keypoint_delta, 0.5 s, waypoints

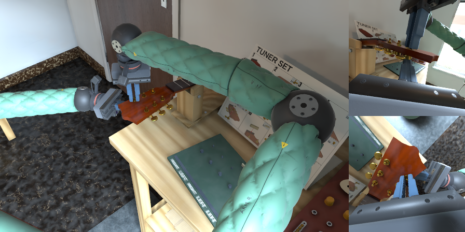R -133 694 773, -1 100 0, -100 -1 -9, 9. L -141 746 778, 90 -17 -40, -41 0 -91, 0. Base. Camera 1719, -1 71 70, 100 1 0

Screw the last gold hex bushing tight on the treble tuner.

R499502499482500481520500521 L500499499500496501500496501 B500500500
